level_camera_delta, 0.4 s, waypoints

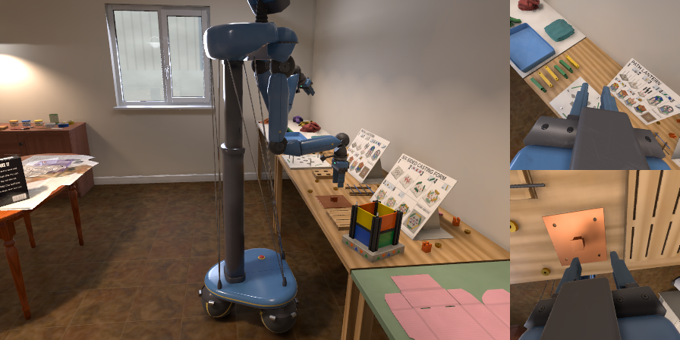R 432 597 1604, 0 100 -1, 16 -1 -99, 56. L 380 208 2304, 57 65 51, 67 0 -74, 26. Base. Camera 1523, 0 31 95, 100 -1 0

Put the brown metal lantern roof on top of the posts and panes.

R499544543501505500500 L500500500499500499500 B500499500
